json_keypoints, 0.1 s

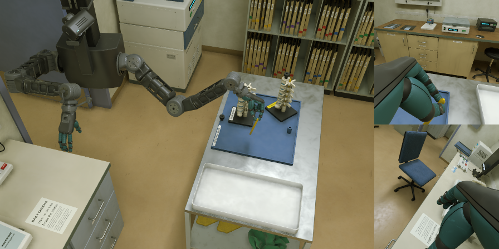R 592 72 326, 3 2 -100, 99 -12 3, 96, tips 15 -12 123, 21 106 124, 4 106 125, -13 107 122. L 332 903 264, 55 15 -82, 26 -97 0, 0, tips 15 -35 124, 16 -54 125, 7 -45 63, -10 -43 56. Base. Camera 1669 704 1604, -69 -8 -72, -9 100 -2
{"right": {"points": [588.0, 68.9, 445.9, 533.9, 78.5, 324.4, 649.1, 65.1, 327.5], "thumb": [15.0, -12.0, 123.1], "index": [21.1, 105.7, 124.2], "middle": [4.0, 106.3, 125.3], "ring": [-12.5, 106.7, 121.6]}, "left": {"points": [265.8, 884.9, 361.8, 334.9, 893.4, 263.5, 329.8, 912.8, 263.6], "thumb": [14.8, -35.3, 123.9], "index": [16.3, -54.1, 125.2], "middle": [6.5, -44.9, 62.7], "ring": [-9.9, -42.6, 55.7]}, "base": [0.0, 0.0, 0.000]}

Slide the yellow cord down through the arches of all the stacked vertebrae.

{"right": {"points": [587.9, 68.8, 446.0, 533.9, 78.3, 324.5, 649.1, 65.0, 327.7], "thumb": [14.9, -12.0, 123.1]}, "left": {"points": [298.9, 875.7, 354.8, 368.6, 874.5, 256.6, 366.1, 894.3, 256.6], "thumb": [15.8, -48.7, 119.2], "index": [18.2, -41.3, 119.9], "middle": [6.5, -44.9, 62.5], "ring": [-9.9, -42.6, 55.6]}, "base": [0.2, -0.1, 0.000]}
